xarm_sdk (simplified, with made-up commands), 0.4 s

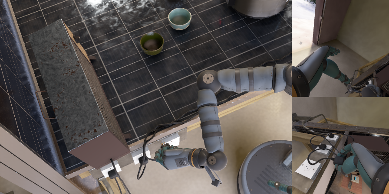R 454 -377 827, -26 -74 -62, 95 -32 -2, 28, tips 16 26 124, 23 68 126, 7 68 125, -10 43 56, -22 42 51. L 430 -19 1057, 47 -73 -49, -86 -51 -6, 96, tips 15 12 123, 21 -106 124, 4 -106 125, -13 -107 122, -28 -104 102. Camera 745 -59 2016, -29 -39 -88, -71 70 -8
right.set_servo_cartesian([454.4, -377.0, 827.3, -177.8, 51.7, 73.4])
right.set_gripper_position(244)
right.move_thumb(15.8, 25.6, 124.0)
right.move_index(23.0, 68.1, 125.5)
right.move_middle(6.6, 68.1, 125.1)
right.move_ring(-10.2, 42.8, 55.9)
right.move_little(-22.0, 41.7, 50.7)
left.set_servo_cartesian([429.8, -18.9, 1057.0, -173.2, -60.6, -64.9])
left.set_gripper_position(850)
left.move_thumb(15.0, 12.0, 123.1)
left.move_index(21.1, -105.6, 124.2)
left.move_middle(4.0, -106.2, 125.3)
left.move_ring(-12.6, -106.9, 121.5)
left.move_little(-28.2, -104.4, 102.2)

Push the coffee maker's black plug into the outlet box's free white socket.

right.set_servo_cartesian([432.4, -368.1, 736.2, -178.4, 55.6, 71.3])
right.set_gripper_position(116)
right.move_thumb(20.1, 64.5, 106.5)
right.move_index(21.3, 46.1, 118.3)
right.move_middle(5.3, 48.3, 116.7)
right.move_ring(-10.6, 42.3, 55.8)
right.move_little(-21.3, 40.9, 51.4)
left.set_servo_cartesian([430.0, -18.9, 1056.9, -173.2, -60.6, -65.0])
